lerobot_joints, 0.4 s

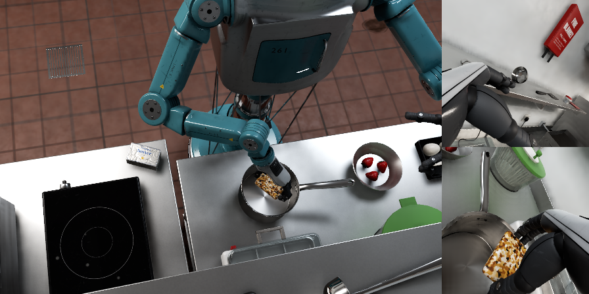R joints 35 33 -51 117 30 -75 17, 428 -100 155, 8 -9 -99, 76 65 0, 77, tips 15 2 125, 21 93 125, 4 93 125. L joints 63 29 -15 98 87 -64 62, 507 103 617, -12 -98 -16, -98 14 -14, 96, tips 15 12 123, 21 -106 124, 4 -106 125. Torso joints 495. Camera 761 -445 1461, -34 16 -93, 20 98 9
{"right_j1.pos": 34.7, "right_j2.pos": 33.1, "right_j3.pos": -51.1, "right_j4.pos": 116.7, "right_j5.pos": 30.4, "right_j6.pos": -74.6, "right_j7.pos": 17.3, "right_grip.pos": 80, "right_thumb_x.pos": 15.3, "right_thumb_y.pos": 1.6, "right_thumb_z.pos": 124.7, "right_index_x.pos": 21.2, "right_index_y.pos": 92.8, "right_index_z.pos": 125.4, "right_middle_x.pos": 3.9, "right_middle_y.pos": 93.4, "right_middle_z.pos": 125.2, "left_j1.pos": 63.3, "left_j2.pos": 28.6, "left_j3.pos": -15.0, "left_j4.pos": 97.8, "left_j5.pos": 86.9, "left_j6.pos": -63.8, "left_j7.pos": 61.7, "left_grip.pos": 100, "left_thumb_x.pos": 15.1, "left_thumb_y.pos": 11.9, "left_thumb_z.pos": 123.1, "left_index_x.pos": 21.2, "left_index_y.pos": -105.6, "left_index_z.pos": 124.3, "left_middle_x.pos": 4.1, "left_middle_y.pos": -106.1, "left_middle_z.pos": 125.3, "t1.pos": 494.6}

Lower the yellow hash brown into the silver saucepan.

{"right_j1.pos": 35.1, "right_j2.pos": 32.1, "right_j3.pos": -51.6, "right_j4.pos": 116.2, "right_j5.pos": 30.4, "right_j6.pos": -74.7, "right_j7.pos": 16.9, "right_grip.pos": 64, "right_thumb_x.pos": 16.0, "right_thumb_y.pos": 14.4, "right_thumb_z.pos": 125.2, "right_index_x.pos": 21.0, "right_index_y.pos": 83.5, "right_index_z.pos": 126.0, "right_middle_x.pos": 3.9, "right_middle_y.pos": 89.6, "right_middle_z.pos": 125.1, "left_j1.pos": 63.3, "left_j2.pos": 28.6, "left_j3.pos": -15.0, "left_j4.pos": 97.8, "left_j5.pos": 86.9, "left_j6.pos": -63.8, "left_j7.pos": 61.7, "left_grip.pos": 100, "left_thumb_x.pos": 15.1, "left_thumb_y.pos": 11.9, "left_thumb_z.pos": 123.1, "left_index_x.pos": 21.2, "left_index_y.pos": -105.6, "left_index_z.pos": 124.3, "left_middle_x.pos": 4.1, "left_middle_y.pos": -106.1, "left_middle_z.pos": 125.3, "t1.pos": 494.6}
